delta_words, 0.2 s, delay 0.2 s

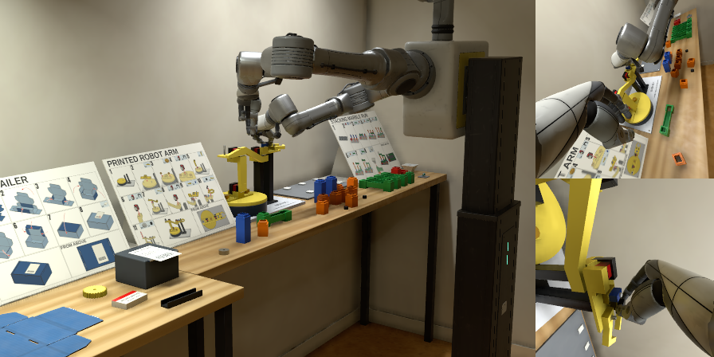R -8 374 2541, 23 67 70, -93 -5 36, 3, tips 16 38 134, 17 65 136, 7 48 68, -11 47 61. L -48 282 2168, 0 100 0, 12 0 -99, 20, tips 16 -32 134, 25 -68 135, 7 -69 135, -11 -44 71. Base. Camera 604, 0 20 98, 100 0 0

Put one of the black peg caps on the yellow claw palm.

R down 1 open 2t500499501i500501500m501500500r500499500 L right 0 tipaway 0 open 1t500501500r500500499 B500500500
